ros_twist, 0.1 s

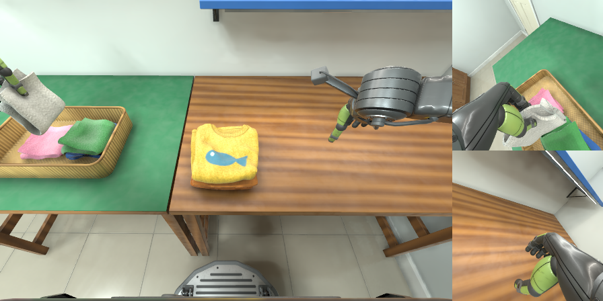R 448 -289 136, 13 -1 -99, 76 -64 10, 61, tips 15 9 124, 21 85 125, 4 85 125, -13 85 122, -28 87 109. L 507 520 205, 4 -19 -98, -5 -98 18, 7, tips 14 -29 125, 21 -51 126, 4 -52 128, -13 -48 122, -28 -49 109. Base. Head 0 52. Camera 97 1 488, 62 0 -78, 0 -100 0

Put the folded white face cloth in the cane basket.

right_twist: {linear: {x: 0.000, y: 0.000, z: 0.000}, angular: {x: 0.00, y: 0.00, z: 0.00}}
right_gripper: {position: 0.061}
right_thumb: {thumb_x: 0.000, thumb_y: 0.000, thumb_z: 0.000}
right_index: {index_x: 0.000, index_y: 0.000, index_z: 0.000}
right_middle: {middle_x: 0.000, middle_y: 0.000, middle_z: 0.000}
right_ring: {ring_x: 0.000, ring_y: 0.000, ring_z: 0.000}
right_little: {little_x: 0.000, little_y: 0.000, little_z: 0.000}
left_twist: {linear: {x: 0.016, y: 0.046, z: -0.124}, angular: {x: 0.00, y: -0.07, z: 0.09}}
left_gripper: {position: 0.000}
left_thumb: {thumb_x: 0.000, thumb_y: 0.000, thumb_z: 0.000}
left_index: {index_x: 0.000, index_y: 0.000, index_z: 0.000}
left_middle: {middle_x: 0.000, middle_y: 0.000, middle_z: 0.000}
left_ring: {ring_x: 0.000, ring_y: 0.000, ring_z: 0.000}
left_little: {little_x: 0.000, little_y: 0.000, little_z: 0.000}
cmd_vel: {linear: {x: 0.000, y: 0.000}, angular: {z: 0.00}}
head: {pan: 0.00, tilt: 0.00}
